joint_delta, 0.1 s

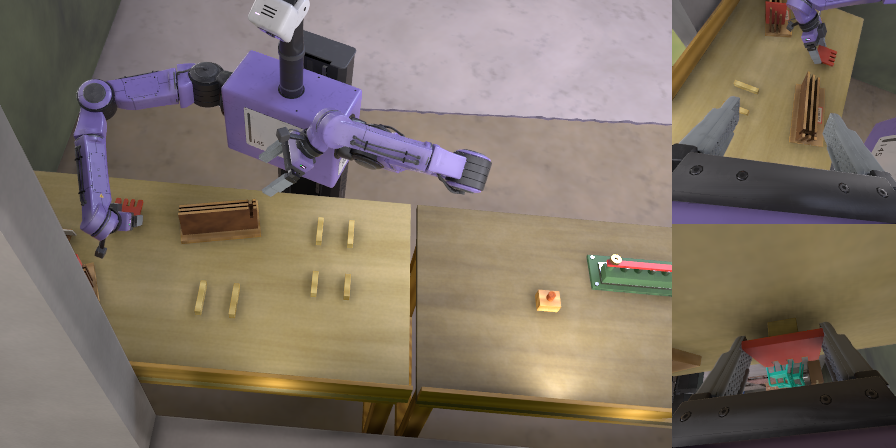R joints 94 56 68 93 51 135 -34, 410 -349 32, -56 -20 -80, 34 -94 0, 76. L joints 153 68 79 141 107 67 4, 313 65 365, 40 -60 -69, -85 -53 -2, 94. Torso joints 708. Base. Camera 1199 557 1666, -53 -18 -83, -40 91 6

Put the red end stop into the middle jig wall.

R539521502538508516466490 L501501500501500500500501 B500500500
